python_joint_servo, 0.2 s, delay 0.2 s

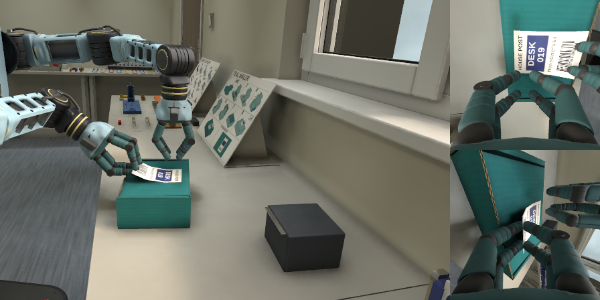R joints 77 29 -96 121 18 -85 92, 506 -16 99, 81 10 -57, 57 7 82, 0, tips 18 -8 129, 19 4 128, -19 4 128, -19 -9 130. L joints 98 5 -101 50 102 -87 56, 583 42 117, -1 0 -100, -98 -21 1, 12, tips 19 14 131, 19 -14 131, -19 -14 131, -19 14 131. Torso joints 549. Base. Camera 760 -758 397, -6 95 -31, 100 8 6
right.servo_j([1.345, 0.499, -1.677, 2.116, 0.322, -1.479, 1.605])
right.gripper.move(0.000)
right.move_thumb(0.018, -0.008, 0.129)
right.move_index(0.019, 0.004, 0.128)
right.move_middle(-0.019, 0.004, 0.128)
right.move_ring(-0.019, -0.009, 0.130)
left.servo_j([1.703, 0.092, -1.757, 0.878, 1.787, -1.522, 0.976])
left.gripper.move(0.012)
left.move_thumb(0.019, 0.014, 0.131)
left.move_index(0.019, -0.014, 0.131)
left.move_middle(-0.019, -0.014, 0.131)
left.move_ring(-0.019, 0.014, 0.131)
torso.move(0.549)
base.move(0.000, 0.000, 0.000)

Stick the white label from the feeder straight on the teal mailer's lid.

right.servo_j([1.345, 0.500, -1.677, 2.117, 0.322, -1.480, 1.606])
right.move_thumb(0.018, -0.003, 0.127)
right.move_index(0.020, -0.005, 0.123)
right.move_middle(-0.017, -0.004, 0.123)
right.move_ring(-0.018, -0.002, 0.128)
left.servo_j([1.625, -0.115, -1.753, 0.597, 1.757, -1.503, 0.908])
